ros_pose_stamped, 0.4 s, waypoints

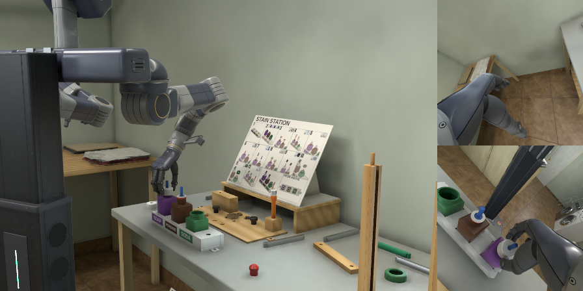R 450 -29 128, 0 -1 -100, -97 24 0, 44, tips 15 17 125, 24 76 126, 7 76 125, -10 40 66, -22 39 60. L 543 459 328, 0 0 -100, -100 0 0, 96, tips 15 12 123, 21 -106 124, 4 -106 125, -13 -107 122, -28 -104 102. Base. Camera -936 -930 564, 88 44 -17, 45 -89 0
right_pose: {position: {x: 0.4498, y: -0.0288, z: 0.1282}, orientation: {x: 0.618, y: -0.786, z: 0.002, w: 0.001}}
right_gripper: {position: 0.0441}
right_thumb: {thumb_x: 0.0146, thumb_y: 0.0167, thumb_z: 0.1245}
right_index: {index_x: 0.0237, index_y: 0.0758, index_z: 0.1259}
right_middle: {middle_x: 0.0066, middle_y: 0.0759, middle_z: 0.1252}
right_ring: {ring_x: -0.0098, ring_y: 0.0402, ring_z: 0.0659}
right_little: {little_x: -0.0216, little_y: 0.0387, little_z: 0.0598}
left_pose: {position: {x: 0.5428, y: 0.4587, z: 0.3280}, orientation: {x: 0.707, y: -0.707, z: -0.001, w: 0.001}}
left_gripper: {position: 0.0960}
left_thumb: {thumb_x: 0.0151, thumb_y: 0.0120, thumb_z: 0.1231}
left_index: {index_x: 0.0211, index_y: -0.1057, index_z: 0.1242}
left_middle: {middle_x: 0.0040, middle_y: -0.1062, middle_z: 0.1253}
left_ring: {ring_x: -0.0125, ring_y: -0.1069, ring_z: 0.1215}
left_little: {little_x: -0.0281, little_y: -0.1044, little_z: 0.1022}
base: {forward: 0.0000, left: 0.0000, turn_left: 0.000}

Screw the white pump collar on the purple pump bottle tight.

right_pose: {position: {x: 0.4496, y: -0.0289, z: 0.1283}, orientation: {x: 0.618, y: -0.786, z: 0.002, w: 0.002}}
right_gripper: {position: 0.0210}
right_thumb: {thumb_x: 0.0146, thumb_y: 0.0205, thumb_z: 0.1246}
right_index: {index_x: 0.0237, index_y: 0.0675, index_z: 0.1254}
right_middle: {middle_x: 0.0066, middle_y: 0.0679, middle_z: 0.1252}
right_ring: {ring_x: -0.0099, ring_y: 0.0400, ring_z: 0.0659}
right_little: {little_x: -0.0214, little_y: 0.0386, little_z: 0.0598}
left_pose: {position: {x: 0.5426, y: 0.4584, z: 0.3282}, orientation: {x: 0.707, y: -0.707, z: -0.001, w: 0.000}}
base: {forward: 0.0001, left: -0.0001, turn_left: 0.000}
